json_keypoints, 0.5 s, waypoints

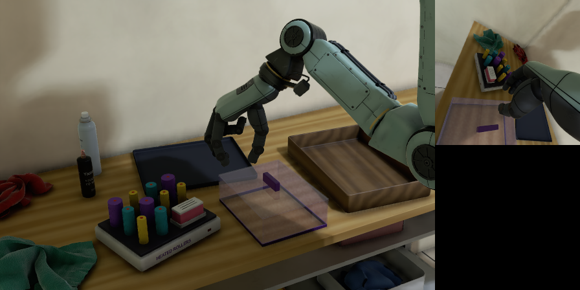R 410 122 144, 1 1 -100, 58 81 1, 36, tips 19 28 149, 31 83 150, 8 84 150, -14 49 80. Base. Camera -453 753 691, 75 -50 -44, -57 -82 -3
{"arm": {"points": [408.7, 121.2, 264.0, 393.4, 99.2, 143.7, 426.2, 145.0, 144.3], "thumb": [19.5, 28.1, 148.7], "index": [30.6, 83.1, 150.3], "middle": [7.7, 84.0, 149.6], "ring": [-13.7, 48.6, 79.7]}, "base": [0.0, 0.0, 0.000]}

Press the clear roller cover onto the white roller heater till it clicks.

{"arm": {"points": [382.0, 74.8, 249.0, 376.7, 51.9, 129.1, 388.4, 96.3, 128.9], "thumb": [19.5, 32.5, 148.7], "index": [30.6, 79.9, 149.3], "middle": [7.7, 80.4, 149.6], "ring": [-13.7, 48.5, 79.2]}, "base": [0.2, 0.0, -0.001]}
